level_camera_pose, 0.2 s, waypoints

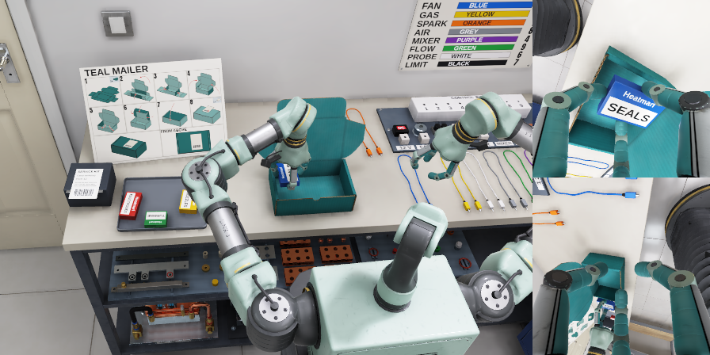R 459 927 932, -28 94 21, -39 9 -92, 40, tips 0 -28 147, 24 14 147, -24 14 146. L 109 1034 977, -2 100 7, -92 -4 40, 54, tips 0 37 146, 26 -14 145, -33 -19 146. Base. Camera 1977, 3 73 69, 100 -4 0
R615732483472594521461509408040t500500500i500500500m500500500 L527758494498600507408496540054t500500500i500500500m500500500 B500500500

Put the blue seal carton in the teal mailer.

Rt500501500m501500500 L556763506499600507408496540038t499488497i499500500m512514495
